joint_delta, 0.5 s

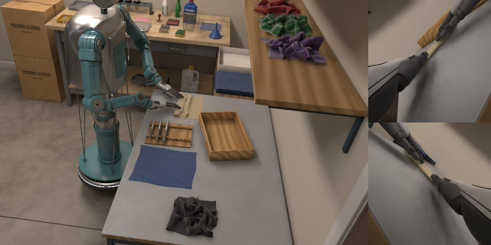R joints 6 25 -48 99 -23 -34 50, 413 -76 768, 32 13 -94, 87 35 35, 29, tips 56 104 75, 27 143 96, 4 153 102. L joints 28 38 -78 101 -31 -43 84, 414 100 769, 32 -13 -94, -87 35 -35, 30, tips 55 -104 74, 27 -144 96, 4 -154 101. Torso joints 365. Base. Camera 683 -1730 1960, -7 80 -59, 99 13 6

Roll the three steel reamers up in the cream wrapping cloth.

R513498498491512500496500t500500500i500500500m500500501 L509495501489513507494498t500500500i500502502m500501501 B500500500
